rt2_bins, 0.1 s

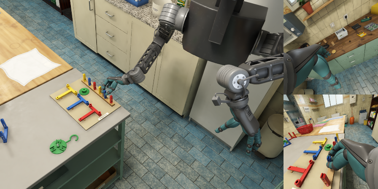R 273 -496 62, 66 -26 -71, -35 -94 2, 9, tips 15 34 124, 24 58 125, 6 57 125, -10 40 66. L 590 191 466, 5 -9 -99, -24 -97 7, 96, tips 15 12 123, 21 -106 124, 4 -106 125, -13 -107 122. Base. Camera 1172 71 1149, -65 -25 -72, -43 90 8

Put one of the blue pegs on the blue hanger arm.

0 128 128 128 128 128 128 249 128 127 128 128 129 128 128 127 128 128 128 128 128 128 128 128 128 128 0 128 128 128 128 128 128 128 128 128 128 128 128 128 128 128
